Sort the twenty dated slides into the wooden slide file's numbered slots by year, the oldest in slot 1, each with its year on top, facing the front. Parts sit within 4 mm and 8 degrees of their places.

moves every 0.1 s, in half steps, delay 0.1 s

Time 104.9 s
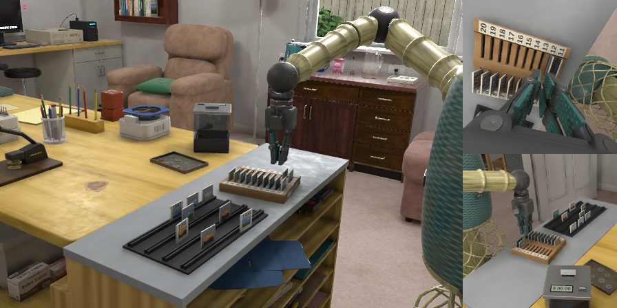C519 R536618571502600499591498458010e623527646

R382500427501512501500e384496428
R382500427502512504500e391500423
R382504424502510504500e393506421
R384512428502510504500e399514420
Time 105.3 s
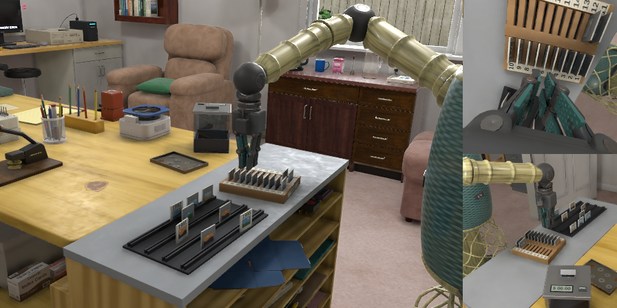C519 R512617557502600500587498451010e599526631

R397524435500510503500
R415532447500508503500
R450526469
R477516486499502504500
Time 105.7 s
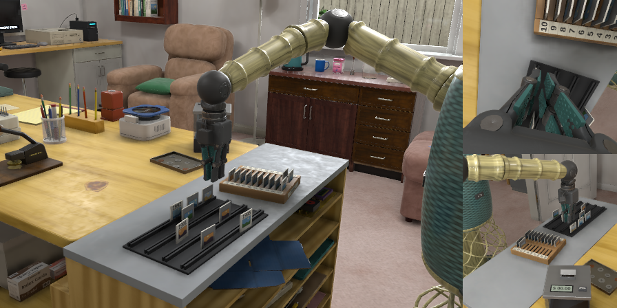C519 R490622543502600500584499445010e579530615

R494506497
R499502501
hold
R500500500
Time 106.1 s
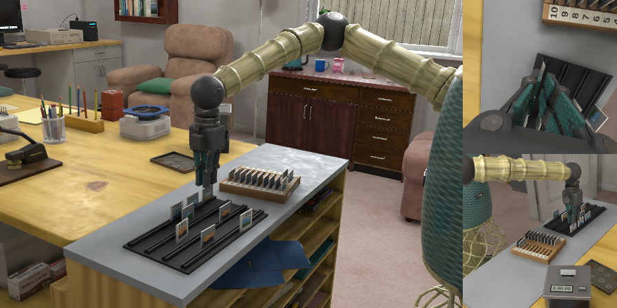C519 R486624541500600500583500445010e577532613

R500502500
R500510500
R500520500503500500500
R500524500
R500524500500500500500
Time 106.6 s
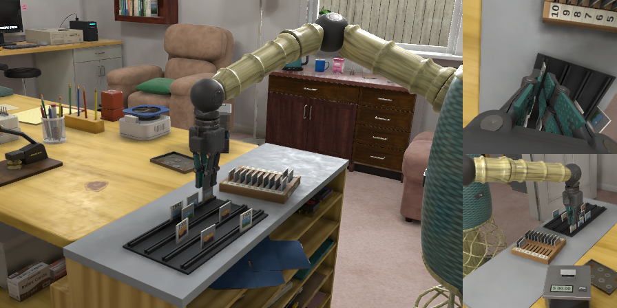C519 R486626541500600500583500445010e576533613

R500514500
hold
hold
hold
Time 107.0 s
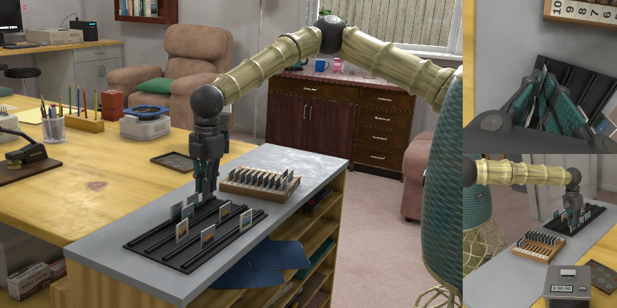C519 R486629542500600500583500445010e575534613

hold
R500500500500500500490
hold
hold
hold
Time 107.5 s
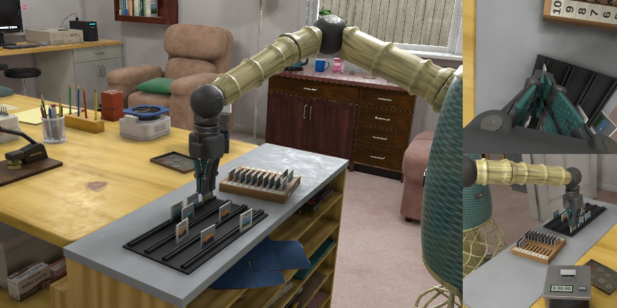C519 R486629541500600500583500445002e575534613

R500496500
R500488500
R500466500
R501440499
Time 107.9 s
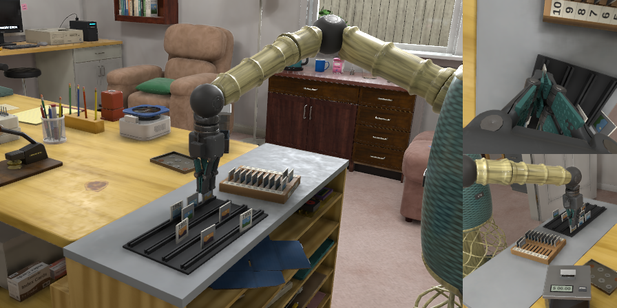C519 R486628542500600500583500445002e576533613

R503428500500498500500
R506432503501492499500
R516450512500470500500e523490519
R535476525499436499500e532510542
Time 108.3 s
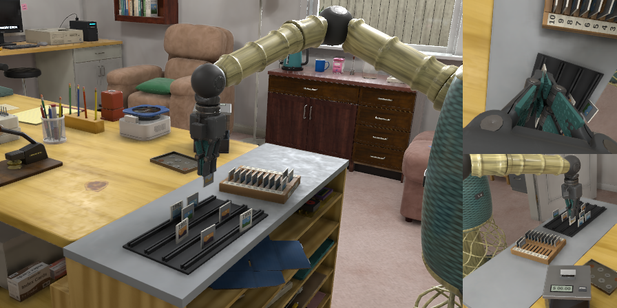C519 R487615542500600500585500447002e579527613

R549494538499412499500e540522557
R555498544499400499500e545526563
R559500542500396497500e548532562
R561500544501394499500
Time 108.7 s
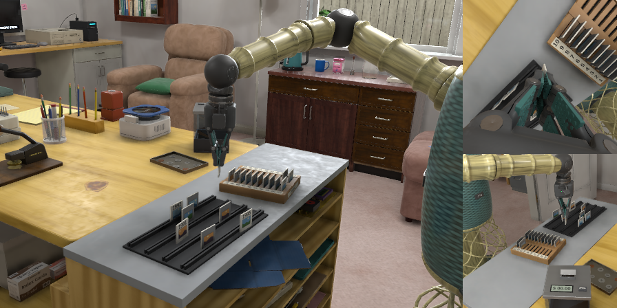C519 R496611549500600499600500503002e587530624

R558500544499394499500
R559500542499396499500
R556500540499398499500
R555500541499398499500e551530545
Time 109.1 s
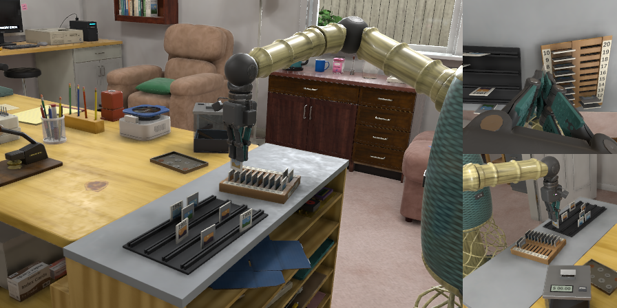C519 R509611558500600499568500573002e599536636

R556500542499398499500e553534545
R555500541499400499500e555528541
R555500541499398499500e556530540
R555500538499400499500
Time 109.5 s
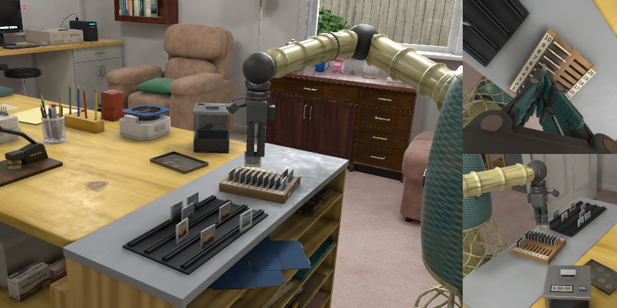C519 R522611567501600499499501600002e612542646

R555504541499400499500
R553508540499404499500
R552518538497406497500e556534531
R543522530497422497500
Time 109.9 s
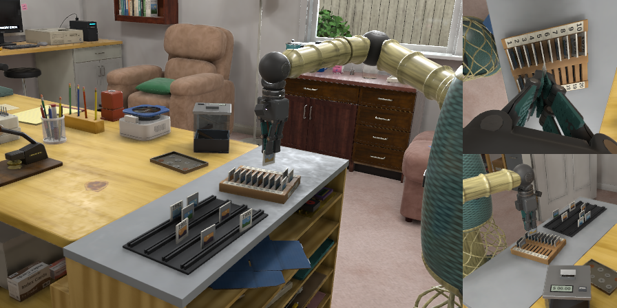C519 R534612576502600499432502573002e625547653

R524520518499452499500
R509510505500478500500
hold
R500500500
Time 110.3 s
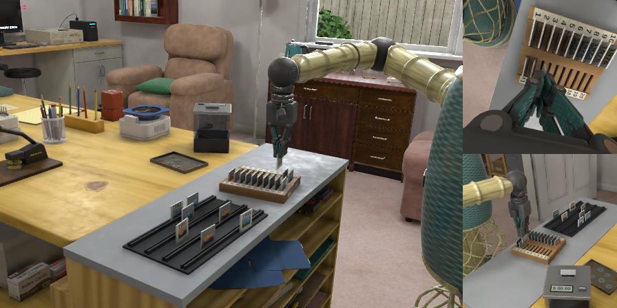C519 R540616581503600499409503541002e631552657

hold
hold
R500512500
R500528500
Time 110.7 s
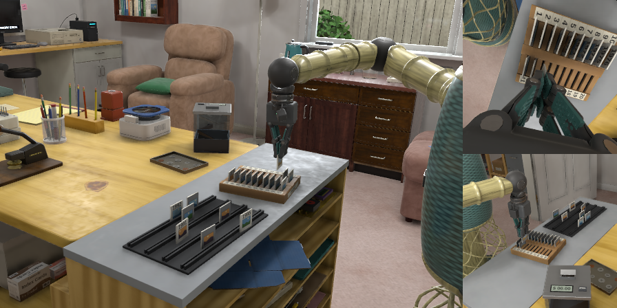C519 R540616581503600499409503540002e631552657

R501538499
R501538499499500501500
R501534499
R501530499
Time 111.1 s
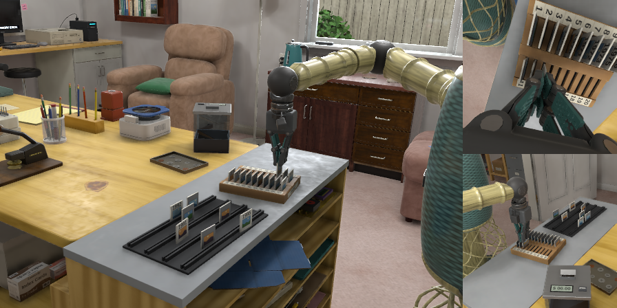C519 R540623581503600498409503540002e631555657

R501524499e500516503
R501518499e499516501
hold
hold
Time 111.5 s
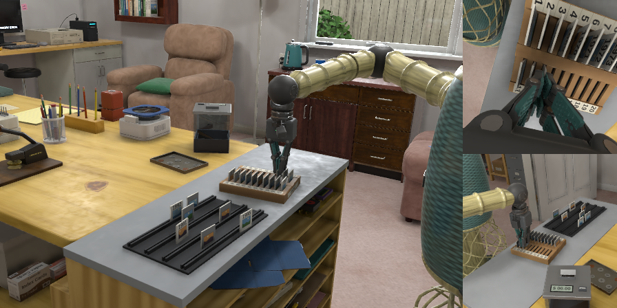C519 R540629581503600498409503540002e631558658

hold
R500502500500500500510
R500502500500500500504
R500496500
R500486497
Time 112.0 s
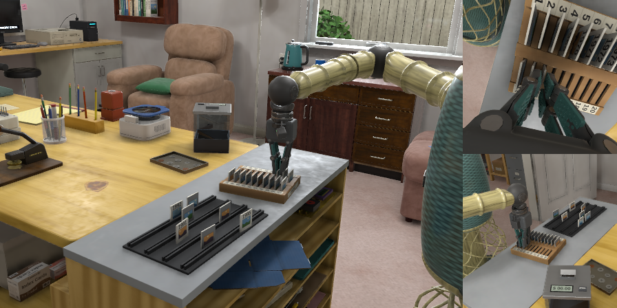C519 R540629581502600498409503540014e631559658

R500468497
R497448497
R486446486
R469462465500502500500
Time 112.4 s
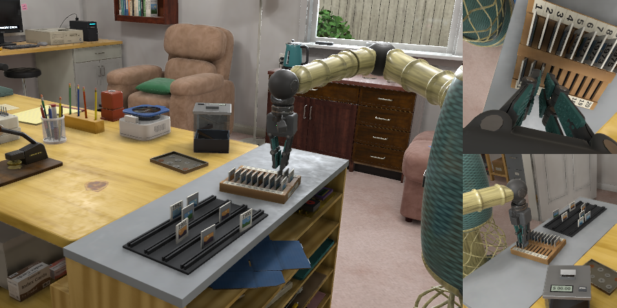C519 R540623581502600498409503540010e631555657

R448480442501504499500e426484468
R426494418501506499500e396492453
R413500403501506501500e381494439
R408500399500506503500
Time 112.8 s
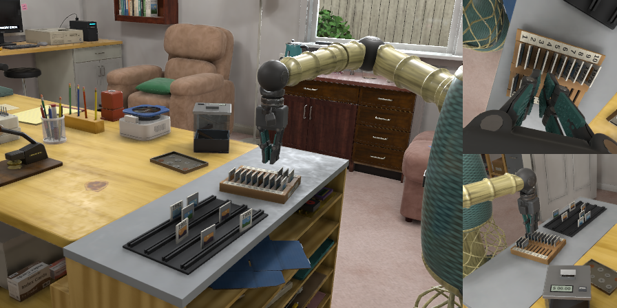C519 R529617569503600499410503543010e616551651

R407498398500506503500
R407500398500506503500
R405500396502506504500e396500412
R405500396502506504500
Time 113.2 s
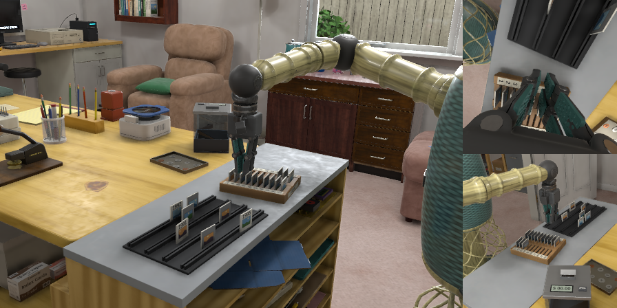C519 R509617547502600499412503547010e591549634

R407502398500506503500
R408506399500506503500
R419516409500506503500
R432528424500506503500
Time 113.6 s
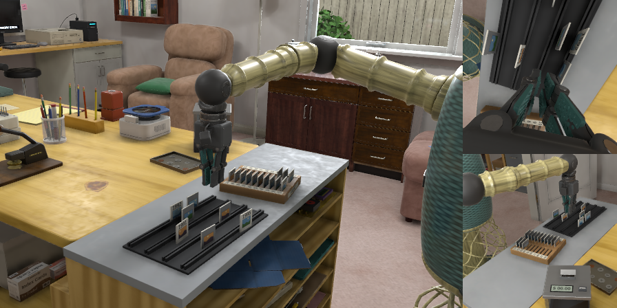C519 R489618525502600500414502551010e570549613

R451530447e460526446
R472522474
R490512493
R499504499500500503500
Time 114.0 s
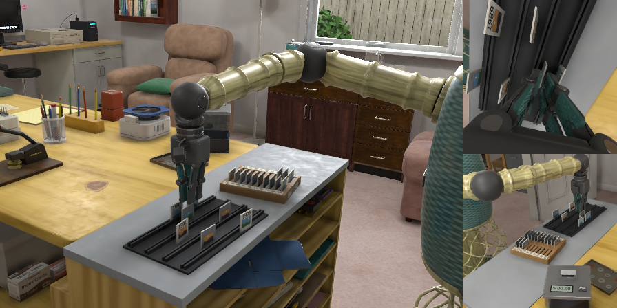C519 R478623513501600500415501553010e560553599

hold
hold
hold
R500510503
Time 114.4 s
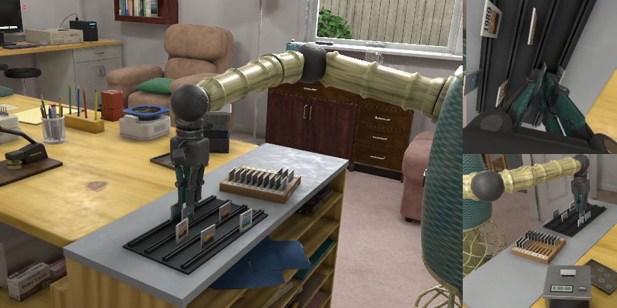C519 R478624513500600500415500553010e560554599

R499520501500502500500
R499526501
R500522500
R501514501
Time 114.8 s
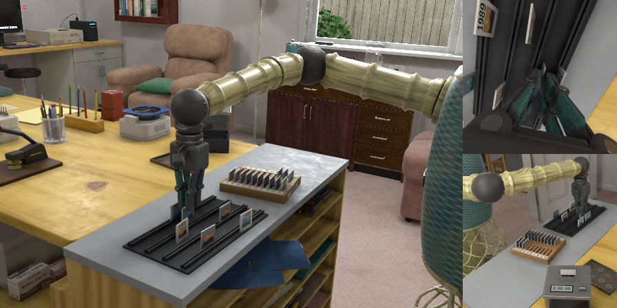C519 R477627513500600500416500554010e560555599

hold
hold
hold
R500500500500500500490
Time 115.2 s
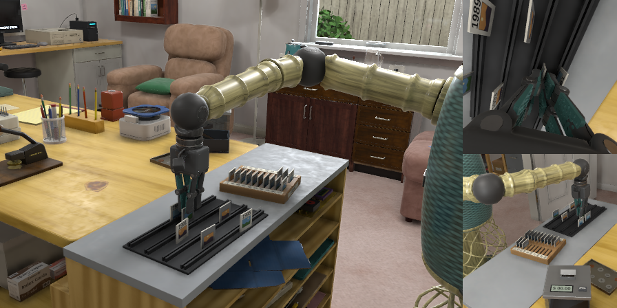C519 R477629514500600500416500554010e560556600

hold
hold
hold
R500496497
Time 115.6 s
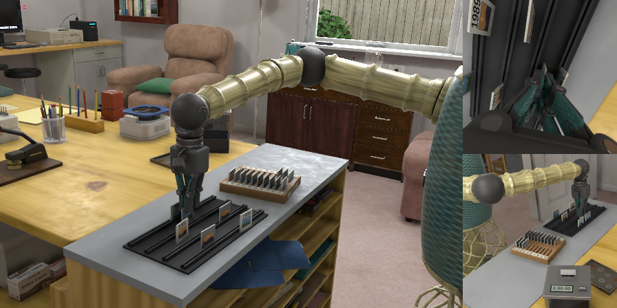C519 R477629514500600500416500554002e560556600

R500488497
R500466500
R501440501
R501428501
